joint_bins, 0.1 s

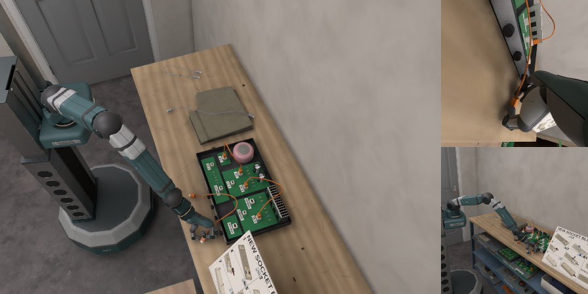R joints 44 68 72 -10 -51, 579 -531 3, -6 -59 -81, 99 -11 0, 15, tips 17 26 106, 17 68 107, 6 43 74. Torso joints 649. Base. Camera 581 -1015 1410, 7 55 -83, 99 -13 0

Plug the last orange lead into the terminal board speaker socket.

129 129 120 146 148 22 128 130 128 128 126 128 128 128 128 128 128 128 128
